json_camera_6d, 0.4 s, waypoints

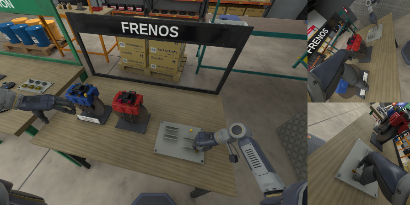R 243 250 690, 0 66 75, -97 -17 15, 12, tips 15 27 125, 15 66 125, 6 43 74, -10 40 66, -21 39 59. L -412 62 566, 13 57 81, -92 37 -11, 96, tips 15 12 123, 21 -106 124, 4 -106 125, -13 -107 122, -28 -104 102. Base. Head 0 49. Camera 743, 0 -66 -75
{"right": {"position": [0.243, 0.250, 0.690], "rotation": [-0.226, 0.732, -0.642, -0.974, -0.171, 0.148], "gripper": 0.012, "thumb": [0.015, 0.027, 0.125], "index": [0.015, 0.066, 0.125], "middle": [0.006, 0.043, 0.074], "ring": [-0.010, 0.040, 0.066], "little": [-0.021, 0.039, 0.059]}, "left": {"position": [-0.412, 0.062, 0.566], "rotation": [0.359, 0.738, -0.572, -0.924, 0.365, -0.109], "gripper": 0.096, "thumb": [0.015, 0.012, 0.123], "index": [0.021, -0.106, 0.124], "middle": [0.004, -0.106, 0.125], "ring": [-0.013, -0.107, 0.122], "little": [-0.028, -0.104, 0.102]}, "base": [0.000, 0.000, 0.000], "head": [0.001, 0.850]}

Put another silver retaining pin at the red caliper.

{"right": {"position": [0.240, 0.266, 0.707], "rotation": [-0.226, 0.732, -0.643, -0.974, -0.170, 0.149], "gripper": 0.009, "thumb": [0.015, 0.031, 0.124], "index": [0.015, 0.063, 0.125], "middle": [0.006, 0.044, 0.074], "ring": [-0.010, 0.040, 0.066], "little": [-0.021, 0.039, 0.059]}, "left": {"position": [-0.412, 0.062, 0.566], "rotation": [0.359, 0.737, -0.572, -0.924, 0.366, -0.109], "gripper": 0.096, "thumb": [0.015, 0.012, 0.123], "index": [0.021, -0.106, 0.124], "middle": [0.004, -0.106, 0.125], "ring": [-0.013, -0.107, 0.122], "little": [-0.028, -0.104, 0.102]}, "base": [0.000, 0.000, 0.000], "head": [0.001, 0.850]}
